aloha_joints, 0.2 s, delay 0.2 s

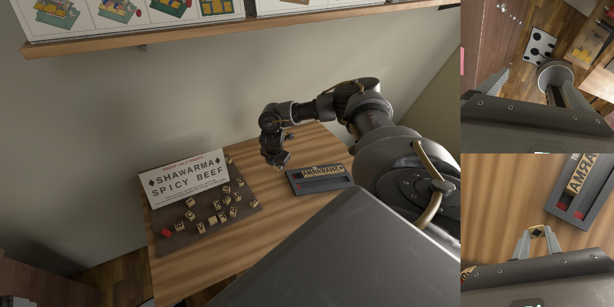R joints 75 57 -105 93 -74 -25 24, 445 -524 82, 0 -33 -94, -97 -24 8, 29. L joints -59 140 26 128 -42 -4 163, 399 345 204, 0 0 -100, 0 -100 0, 110. Torso joints 848. Base. Head -35 47. Camera 115 -46 744, 56 -39 -73, -57 -82 0
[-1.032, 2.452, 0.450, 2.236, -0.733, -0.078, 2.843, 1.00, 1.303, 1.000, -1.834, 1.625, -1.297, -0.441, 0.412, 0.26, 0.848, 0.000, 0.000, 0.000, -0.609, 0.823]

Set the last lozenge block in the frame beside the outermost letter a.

[-1.031, 2.452, 0.450, 2.236, -0.734, -0.077, 2.843, 1.00, 1.359, 1.077, -1.971, 1.465, -1.299, -0.194, 0.753, 0.19, 0.848, 0.000, 0.000, 0.000, -0.609, 0.823]
